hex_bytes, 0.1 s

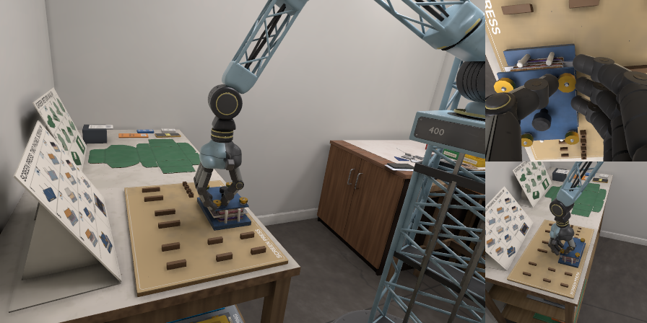R -37 380 762, 0 100 0, -96 0 -27, 20, tips 0 -22 176, 30 17 177, 0 22 178, -30 19 177. Camera 472, 3 32 95, 100 -9 0

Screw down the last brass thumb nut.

8037FF7FF801803AB3F7A800800800800800800800800800800800800
